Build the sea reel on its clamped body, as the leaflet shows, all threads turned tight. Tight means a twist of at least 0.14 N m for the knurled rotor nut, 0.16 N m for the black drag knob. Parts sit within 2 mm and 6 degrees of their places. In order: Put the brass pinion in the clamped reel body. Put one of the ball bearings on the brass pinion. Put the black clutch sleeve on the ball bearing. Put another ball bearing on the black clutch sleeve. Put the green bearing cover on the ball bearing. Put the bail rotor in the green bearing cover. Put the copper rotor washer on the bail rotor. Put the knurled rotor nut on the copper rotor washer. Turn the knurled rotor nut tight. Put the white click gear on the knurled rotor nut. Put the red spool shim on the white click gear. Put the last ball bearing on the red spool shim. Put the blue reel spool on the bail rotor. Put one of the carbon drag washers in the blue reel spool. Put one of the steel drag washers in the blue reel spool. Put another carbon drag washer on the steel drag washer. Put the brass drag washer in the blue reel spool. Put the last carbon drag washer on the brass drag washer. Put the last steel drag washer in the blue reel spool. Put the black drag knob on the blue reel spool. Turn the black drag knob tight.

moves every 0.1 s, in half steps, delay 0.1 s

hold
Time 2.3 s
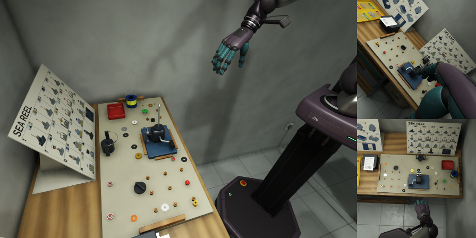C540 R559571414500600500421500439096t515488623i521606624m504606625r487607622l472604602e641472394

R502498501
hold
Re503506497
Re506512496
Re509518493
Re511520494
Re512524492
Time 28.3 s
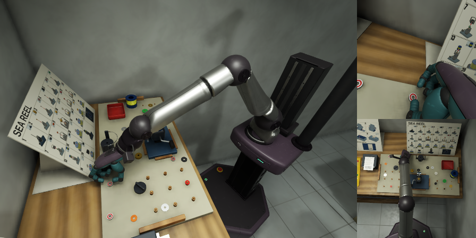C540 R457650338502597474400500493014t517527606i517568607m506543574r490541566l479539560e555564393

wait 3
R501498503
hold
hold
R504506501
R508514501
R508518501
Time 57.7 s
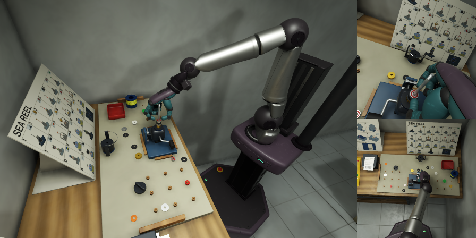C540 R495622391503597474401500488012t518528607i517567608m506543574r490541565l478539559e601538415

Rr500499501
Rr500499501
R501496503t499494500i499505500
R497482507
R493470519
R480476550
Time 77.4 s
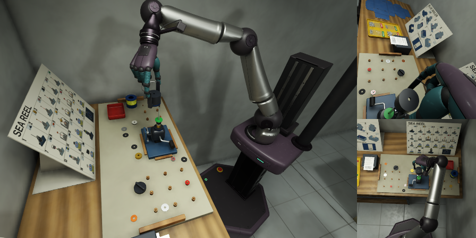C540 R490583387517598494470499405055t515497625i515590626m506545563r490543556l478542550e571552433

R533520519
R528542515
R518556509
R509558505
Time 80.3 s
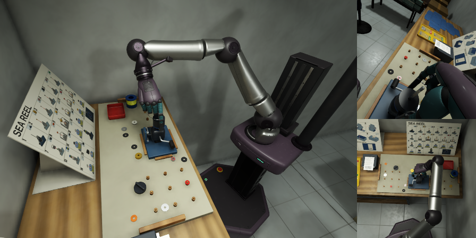C540 R495613390518598505530499404058t515496625i515591625m506545563r490543556l478542550e558563436

Rt500493499i500509500m500499505r500498504l500498504
Ri500509500m500500506l501497504
Rt500499500m500500506r500498507l500499504
Rm500500506r500500504l500500502
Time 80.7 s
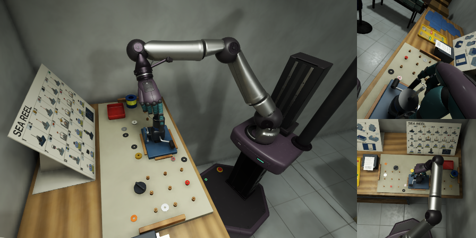C540 R495613390518598505530499405069t515489623i515602625m506545568r490541559l478540554e558563436

Ri500502500m500499505r500500504l500500502
Rm500499504
Rr500500502l501500502
Rr500500502
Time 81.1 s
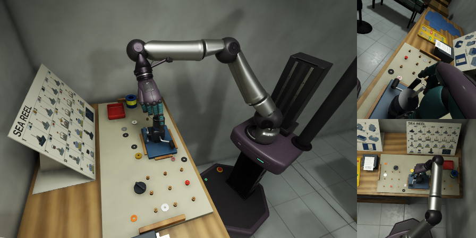C540 R495613390518598505530499405068t515490624i515602625m506544573r490541564l478540556e558563436

Rl501500502
Rr500499501l500500502
hold
Rl500499501
hold
R504488501
R504478501
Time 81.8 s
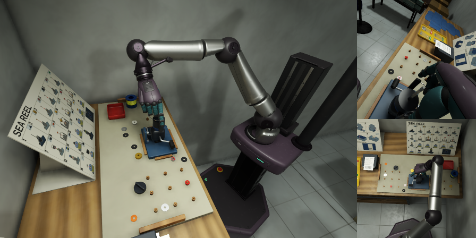C540 R495612390518598505530499404068t515491624i515603624m506544574r490540566l478539559e558563436

R502462501
R503450499t500507500i500492501
R503430499t500513500i500484497
R502414494500502500500t500512499i500486496
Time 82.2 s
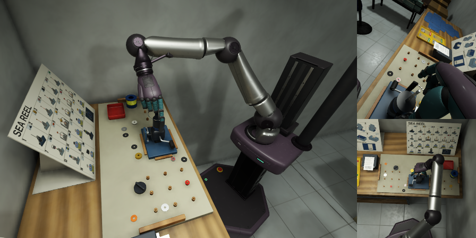C540 R495607390518598505530499404061t515495625i515598625m506544574r490540566l478539559e558562436

R498414471499510502500t500510494i500487486
R495428442499520504500t500511488i501489485
R488462414500532504500t500511484i501489488
R486496394500540506500t501510487i502490495e514482475
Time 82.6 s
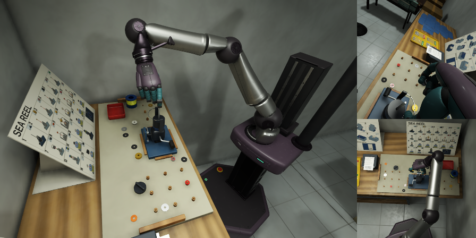C540 R493594383517599503522499402033t516513613i516577609m506544574r490540566l478539559e559560430

R485528385500544506500t501512493i501490499
R485546383500544506500t501510498i501495500
R485556383499544508500t500504499i500496500
R485562385499544508500
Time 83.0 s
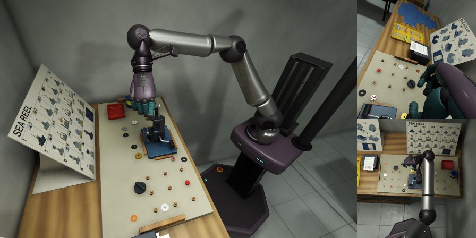C540 R491599368515599500502500400018t517524607i517569608m506544574r490540566l478539559e560558428

R484568387501544509500t500499500
R486570387501544509500t500502500
R486572387502544507500t501503500
R485574389502542507500t500501499i500498499
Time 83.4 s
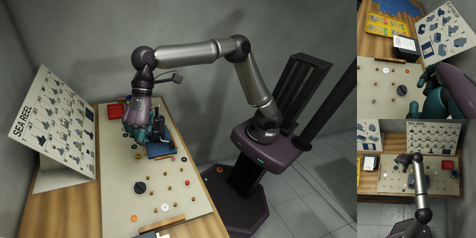C540 R488610347511599498476501403016t517525606i517567608m506544574r490540566l478539559e562556420

R484576391502542507500t501503499i501496499m500500498r500500499l501500499
R486578392502542507500t500501500i500499500m499500500r501500500l501500500
R486580392502542507500t500503500i500498500m500500499r500500499l501500499
R487582394502540507500t500500501i499503501m500500501r500500501l500500501
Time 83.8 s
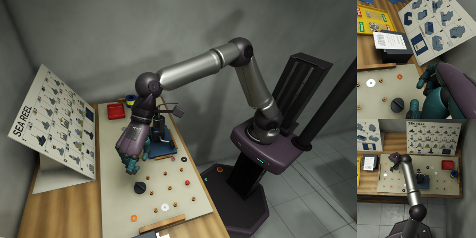C540 R485622331508600497455501411012t517527606i518565607m506544573r490540565l479539559e561556410

R486588398503538508500m500500501
R488590403503536508500i500502500
R491588419502530507500
R493582440502524505500
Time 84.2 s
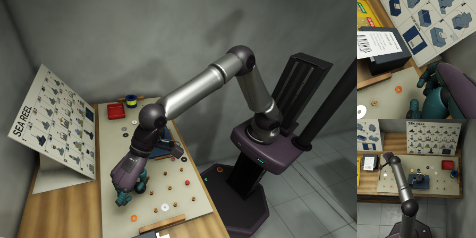C540 R483636315505600498439501421013t517527607i517567608m506544574r490540566l479539560e559559397

R497568464
R498554482
R500544494
R500540500
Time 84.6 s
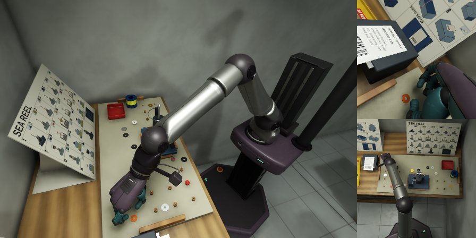C540 R482645311503600498434501425013t517527607i518567608m506544574r490540566l479539560e558562391

R502534501
R501528503
hold
hold
